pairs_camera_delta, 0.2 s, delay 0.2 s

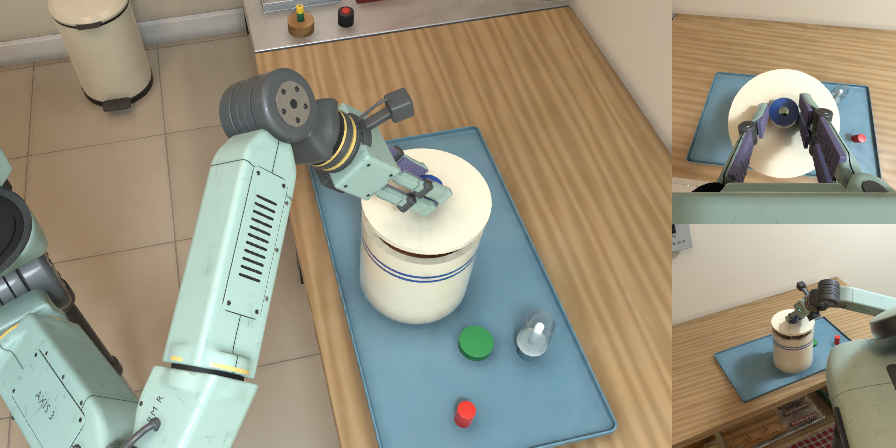R 102 -49 805, 67 23 70, 31 77 -56, 37. Camera 853, -1 -58 -81

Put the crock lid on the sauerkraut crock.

position x=-1 y=+7 z=+9 rotation rx=+0.2 ry=+0.2 rz=+0.0 grip=-13
